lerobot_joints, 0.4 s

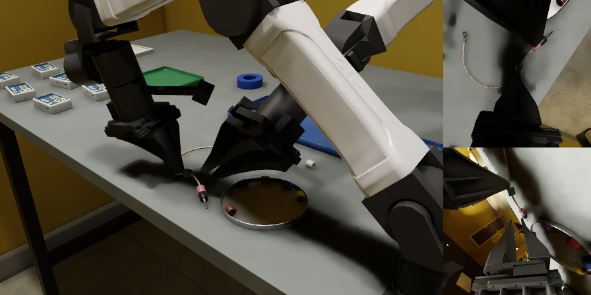R joints 65 53 67 7 83 -85, 367 292 41, 23 76 -60, -34 -51 -79, 17. L joints -3 47 63 81 81 0, 435 294 25, -18 -18 -97, -8 98 -16, 0. Camera -32 698 358, 61 -65 -45, -75 -66 -5
{"right_j1.pos": 64.6, "right_j2.pos": 52.6, "right_j3.pos": 67.5, "right_j4.pos": 7.2, "right_j5.pos": 83.3, "right_j6.pos": -84.7, "right_grip.pos": 23, "left_j1.pos": -3.3, "left_j2.pos": 47.3, "left_j3.pos": 63.4, "left_j4.pos": 80.6, "left_j5.pos": 80.5, "left_j6.pos": -0.4, "left_grip.pos": 0}

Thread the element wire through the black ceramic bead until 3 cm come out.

{"right_j1.pos": 64.6, "right_j2.pos": 52.6, "right_j3.pos": 67.5, "right_j4.pos": 7.2, "right_j5.pos": 83.3, "right_j6.pos": -84.7, "right_grip.pos": 23, "left_j1.pos": -3.3, "left_j2.pos": 47.3, "left_j3.pos": 63.4, "left_j4.pos": 80.6, "left_j5.pos": 80.5, "left_j6.pos": -0.4, "left_grip.pos": 0}
